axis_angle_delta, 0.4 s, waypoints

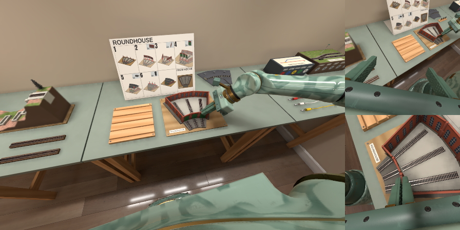R 436 -251 59, 19 56 -81, 95 -31 1, 3. L 337 347 324, 54 -54 -64, -71 -70 -1, 110. Base. Camera 143 -19 475, 59 -16 -79, -25 -97 0

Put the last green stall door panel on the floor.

right position: 0.0 0.0 -0.1; rotation: 0.13 0.57 -0.81 0.7; gripper: 2.6
left position: 0.0 0.0 0.0
base: 0.0 0.0 0.0
